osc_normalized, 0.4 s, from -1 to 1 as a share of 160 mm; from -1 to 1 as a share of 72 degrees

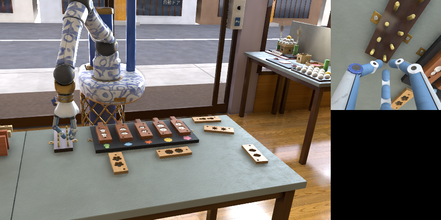R 497 -218 66, -1 1 -100, 0 100 1, 16, tips 0 -16 146, 14 8 147, -14 8 146. Base. Camera 1715 -233 664, -88 30 -37, 30 95 5

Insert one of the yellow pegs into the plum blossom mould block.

[-0.017, -0.024, -0.057, 0.000, 0.000, 0.000, 0.77, 0.000, 0.000, 0.000, 0.000, 0.000, 0.000, 0.000, 0.000, 0.000, 0.000, 0.000, 0.000]
